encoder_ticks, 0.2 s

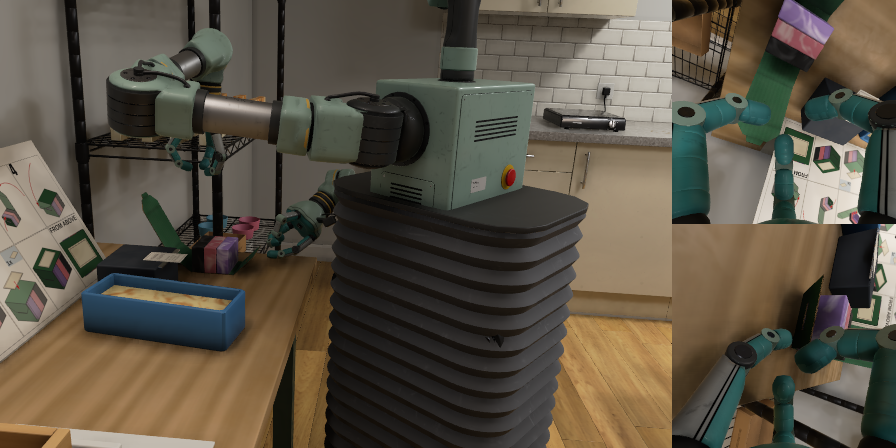R joints 37 18 -63 118 71 -65 51, 355 153 808, 5 86 -51, 70 33 63, 9, tips 0 0 146, 16 9 108, -17 9 109. L joints 98 53 -79 116 144 -132 117, 444 277 988, 8 7 -99, -99 -8 -9, 31, tips 0 28 134, 19 -10 132, -19 -11 132. Torso joints 291. Base. Camera -595 983 1258, 65 -70 -29, -73 -69 4
2465,2250,1329,3394,2861,1308,2628,9,0,0,146,16,9,108,-17,9,109,3159,2653,1153,3372,3690,543,3375,31,0,28,134,19,-10,132,-19,-11,132,291,0,0,2048

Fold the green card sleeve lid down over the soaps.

2465,2250,1329,3394,2860,1308,2628,10,0,0,146,16,9,108,-17,9,109,3152,2660,1134,3313,3574,562,3465,30,0,23,133,19,-11,133,-21,-12,132,291,0,0,2048
